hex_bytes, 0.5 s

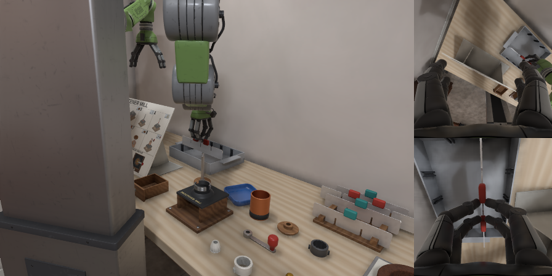R -18 364 1167, 0 100 0, -74 0 -67, 5, tips 18 -11 145, 18 10 145, -18 11 145, -18 -11 146. L -275 59 1314, 0 100 0, 97 0 -24, 126, tips 18 74 147, 18 -74 147, -18 -74 147, -18 74 147. Base. Camera 475, 1 30 95, 100 -2 0

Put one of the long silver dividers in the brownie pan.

7F480A89E80180C800FFF7FE8107F18008008008008008008008107FE8027F7803800800800000800800800800800800800800800800800800800800800
